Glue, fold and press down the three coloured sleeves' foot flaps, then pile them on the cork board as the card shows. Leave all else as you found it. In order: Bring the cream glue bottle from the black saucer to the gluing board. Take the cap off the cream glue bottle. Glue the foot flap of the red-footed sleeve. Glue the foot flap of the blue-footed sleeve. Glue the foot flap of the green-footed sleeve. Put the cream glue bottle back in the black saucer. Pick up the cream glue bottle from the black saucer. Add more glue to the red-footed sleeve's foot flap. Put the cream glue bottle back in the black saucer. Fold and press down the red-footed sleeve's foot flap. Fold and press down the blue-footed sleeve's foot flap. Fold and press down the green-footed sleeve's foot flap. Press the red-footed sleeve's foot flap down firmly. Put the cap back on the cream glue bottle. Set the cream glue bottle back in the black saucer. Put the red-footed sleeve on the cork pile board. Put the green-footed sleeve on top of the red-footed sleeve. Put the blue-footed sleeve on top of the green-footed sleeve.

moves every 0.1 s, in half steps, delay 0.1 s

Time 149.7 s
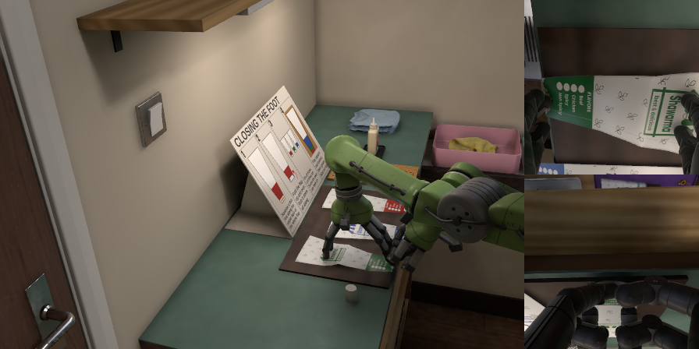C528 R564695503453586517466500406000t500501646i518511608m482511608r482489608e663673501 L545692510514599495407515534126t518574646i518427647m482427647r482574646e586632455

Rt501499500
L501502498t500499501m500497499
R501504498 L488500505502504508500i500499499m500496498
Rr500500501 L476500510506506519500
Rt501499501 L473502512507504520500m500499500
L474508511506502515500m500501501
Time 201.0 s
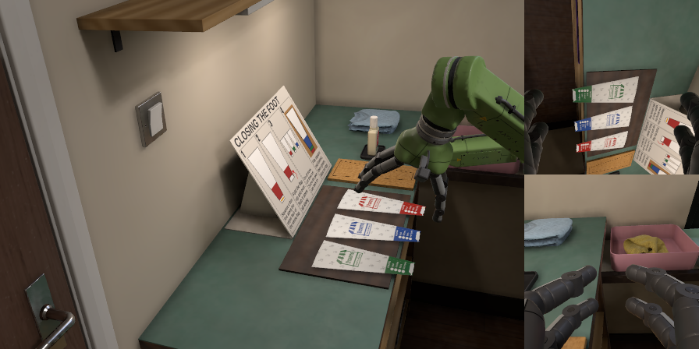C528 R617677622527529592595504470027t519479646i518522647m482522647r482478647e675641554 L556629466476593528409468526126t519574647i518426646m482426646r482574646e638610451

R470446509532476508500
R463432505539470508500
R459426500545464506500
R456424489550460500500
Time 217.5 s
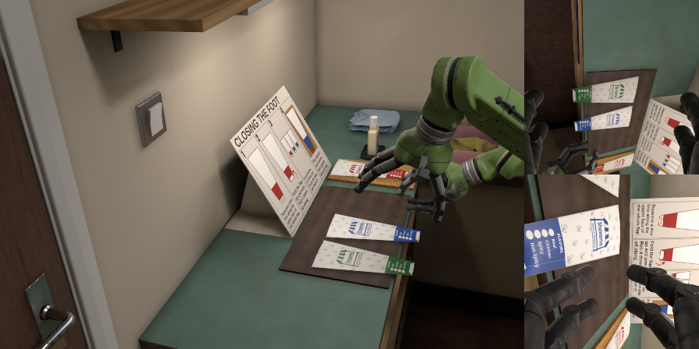C528 R581675550421554528449416519028t519478647i518522647m482522647r482478647e707651544 L556629466476593528409468526126t519574647i518426646m482426646r482574646e638610451

R518494608496502486500
R517496607496502486500
R515498606496500486500
R510500606496500486500
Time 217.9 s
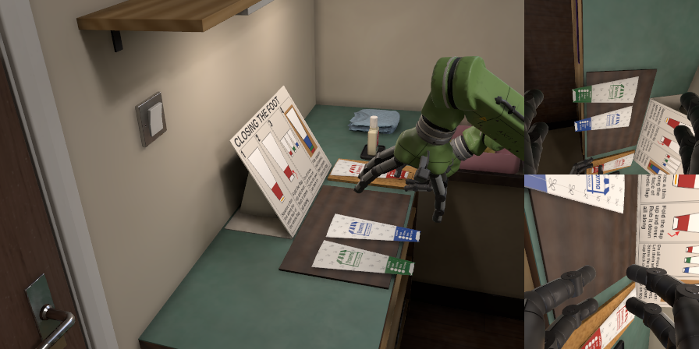C528 R584675571426562526442421521028t519478647i518522647m482522647r482478647e707648550 L556629466476593528409468526126t519574647i518426646m482426646r482574646e637610451

R501502606497502489500
R493508604498502492500
R486514601498502495500
R479518600498502495500
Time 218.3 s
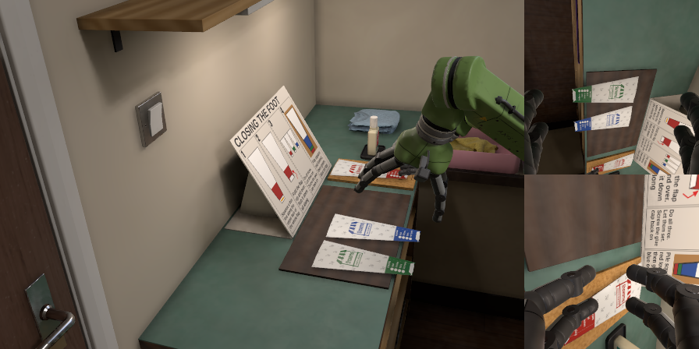C528 R584676594431568525436427523028t519478647i518522647m482522647r482478647e699645558 L556629466476593528409468526126t519574647i518426646m482426646r482574646e638610451

R476522598498500495500
R474526589500500496500
R483538559
R494546524500502500500
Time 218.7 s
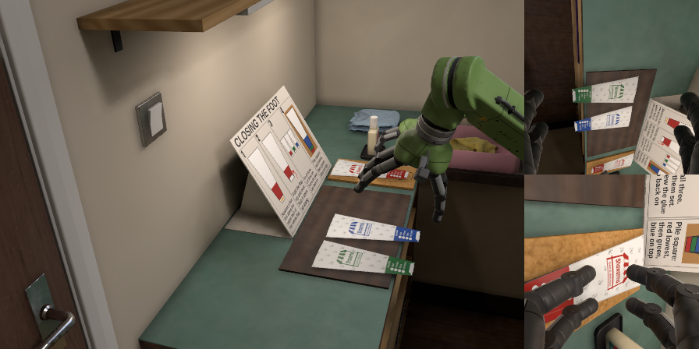C528 R578684615434571524433429524028t519478647i518522647m482522647r482478647e689642567 L556629466476593528409468526126t519574647i518426646m482426646r482574646e638610451

R501540503
R504526497
R504516497
R503508499
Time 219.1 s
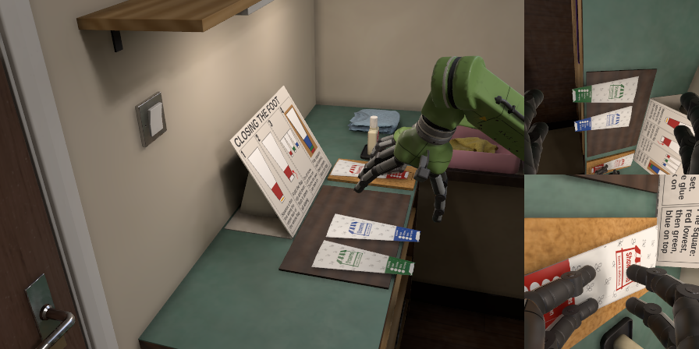C528 R578690616434571525434429525028t519478647i518522647m482522647r482478647e689644567 L556629466476593528409468526126t519574647i518426646m482426646r482574646e638610451

R505504498
R511504497
R514502496r500499500
R515502497r500498500
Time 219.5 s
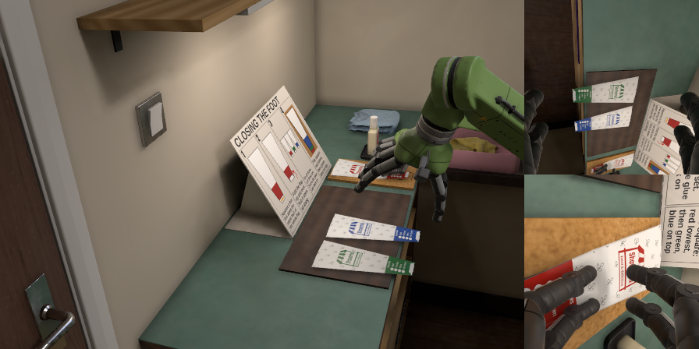C528 R579691616434571525434429525027t519479647i518522647m482522647r482480647e691645567 L556629466476593528409468527126t519574647i518426646m482426646r482574646e638610451

R513502498r500497500
R508498498
R505484498t499498500r500496500
R503466499t499499500
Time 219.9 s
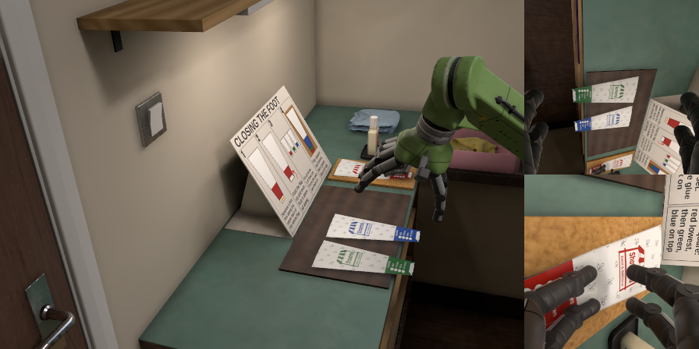C528 R581690615434571525434429525028t519478647i518522647m482522647r482479646e692645566 L556629466476593528409468526126t519574647i518426646m482426646r482574646e638610451

R500452500r500499501
R500448500t500501500r500501500
R502454501
R502468501
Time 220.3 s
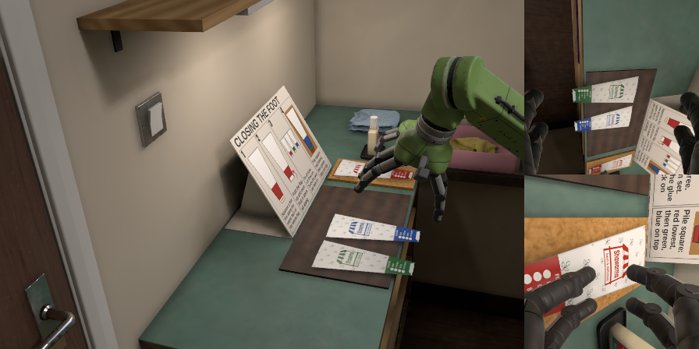C528 R580681615434571525434429525028t518478647i518522647m482522647r482477647e692642566 L556629466476593528409468527126t519574647i518426646m482426646r482574646e638610451

R502484501
hold
R503498499
hold
R503498495
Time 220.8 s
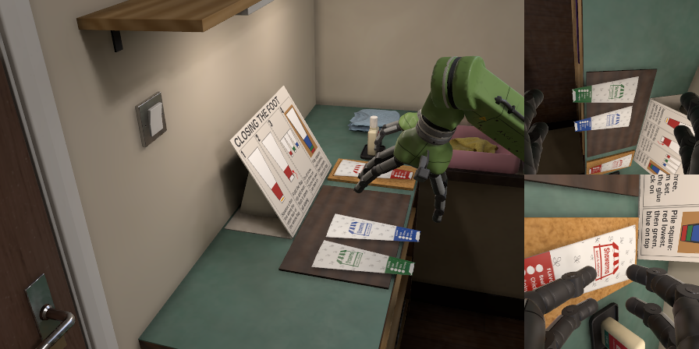C528 R580678615434571525434429525027t518478647i518522647m482522647r482478646e692641566 L556629466476593528409468527126t519574647i518426646m482426646r482574646e638610451

R507494479
R512492457
R519490428499500497500
R523488408
